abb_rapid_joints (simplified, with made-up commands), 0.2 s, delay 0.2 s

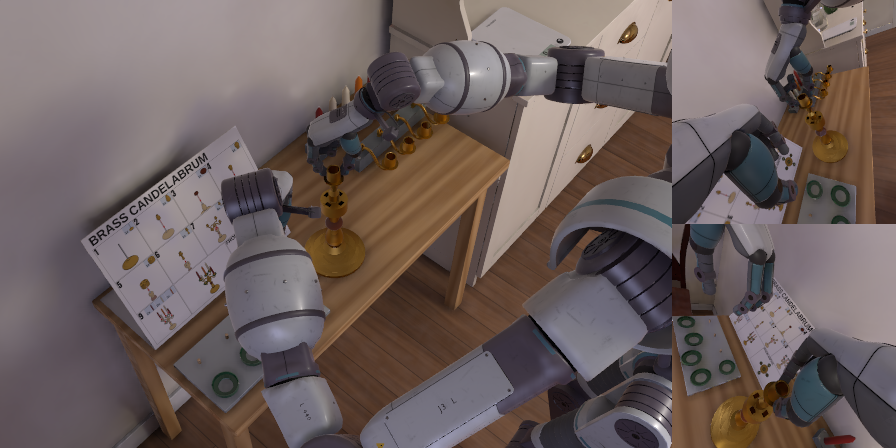R joints 65 23 -61 106 41 -78 30, 655 99 279, -1 0 -100, 79 61 -1, 11, tips 20 35 153, 25 77 154, 9 56 87. L joints 42 57 -26 112 77 -71 -15, 616 291 308, 0 -1 -100, -65 76 0, 44, tips 21 -26 153, 30 -90 154, 6 -90 154. Torso joints 549. Base. Camera -68 888 1485, 41 -45 -79, -75 -67 -1
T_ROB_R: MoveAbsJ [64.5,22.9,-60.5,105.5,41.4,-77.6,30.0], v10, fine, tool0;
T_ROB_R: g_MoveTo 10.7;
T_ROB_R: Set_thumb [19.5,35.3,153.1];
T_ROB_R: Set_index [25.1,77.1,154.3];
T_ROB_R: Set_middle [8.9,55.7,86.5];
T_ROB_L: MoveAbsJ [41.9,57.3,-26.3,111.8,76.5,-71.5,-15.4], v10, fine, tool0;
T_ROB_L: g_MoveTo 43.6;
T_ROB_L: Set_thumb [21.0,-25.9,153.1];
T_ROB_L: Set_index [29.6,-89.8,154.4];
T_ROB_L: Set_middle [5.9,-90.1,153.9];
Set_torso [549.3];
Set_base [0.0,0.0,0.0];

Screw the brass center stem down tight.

T_ROB_R: MoveAbsJ [64.6,22.9,-60.5,105.5,41.5,-77.7,30.0], v10, fine, tool0;
T_ROB_R: g_MoveTo 18.9;
T_ROB_R: Set_thumb [18.2,30.1,153.2];
T_ROB_R: Set_index [27.8,81.8,154.4];
T_ROB_R: Set_middle [8.9,55.7,86.2];
T_ROB_L: g_MoveTo 43.9;
T_ROB_L: Set_thumb [20.9,-26.0,153.1];
